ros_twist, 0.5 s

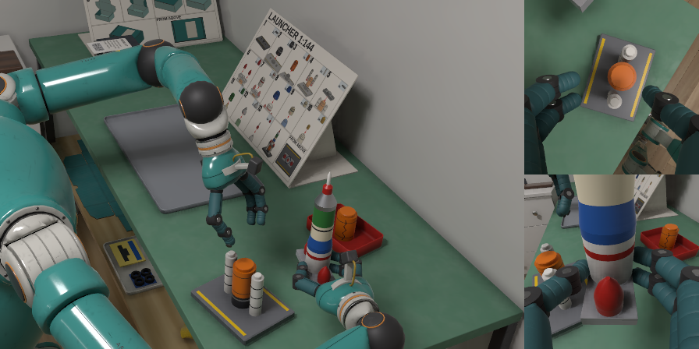R 511 -317 929, 18 95 -24, 98 -18 0, 36, tips 0 -28 145, 12 26 147, -12 25 146. L 424 -193 948, 19 -37 -91, -89 -46 0, 59, tips 0 39 146, 12 -38 146, -12 -38 146. Base. Camera -54 -1101 1742, 41 73 -55, 89 -45 6

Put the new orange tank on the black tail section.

right_twist: {linear: {x: -0.083, y: 0.085, z: -0.005}, angular: {x: 0.00, y: 0.00, z: 0.62}}
right_gripper: {position: 0.021}
right_thumb: {thumb_x: 0.000, thumb_y: 0.000, thumb_z: 0.000}
right_index: {index_x: 0.000, index_y: 0.000, index_z: 0.000}
right_middle: {middle_x: 0.000, middle_y: 0.000, middle_z: 0.000}
left_twist: {linear: {x: 0.061, y: 0.186, z: 0.002}, angular: {x: -0.21, y: -0.10, z: -0.01}}
left_gripper: {position: 0.060}
left_thumb: {thumb_x: 0.000, thumb_y: 0.000, thumb_z: 0.000}
left_index: {index_x: 0.000, index_y: 0.000, index_z: 0.000}
left_middle: {middle_x: 0.000, middle_y: 0.000, middle_z: 0.000}
cmd_vel: {linear: {x: 0.000, y: 0.000}, angular: {z: 0.000}}
